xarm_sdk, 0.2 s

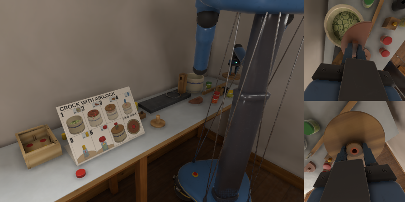R 570 -302 941, 0 0 -100, 0 -100 0, 47. L 543 31 1022, 18 -8 -98, -77 -63 -9, 16. Base. Camera -969 665 1487, 88 -14 -45, -15 -99 1
right.set_servo_cartesian([570.0, -302.2, 941.0, 179.7, -0.2, 0.0])
right.set_gripper_position(423)
left.set_servo_cartesian([542.6, 30.6, 1022.0, -174.8, -10.2, -52.0])
left.set_gripper_position(140)
base.move(0.0, 0.0, 0.0)

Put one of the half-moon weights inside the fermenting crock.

right.set_servo_cartesian([569.7, -301.4, 942.3, 179.7, -0.1, 0.0])
right.set_gripper_position(333)
left.set_servo_cartesian([584.8, 43.7, 994.5, -177.5, -4.6, -55.3])
left.set_gripper_position(0)
base.move(0.0, 0.1, 0.0)
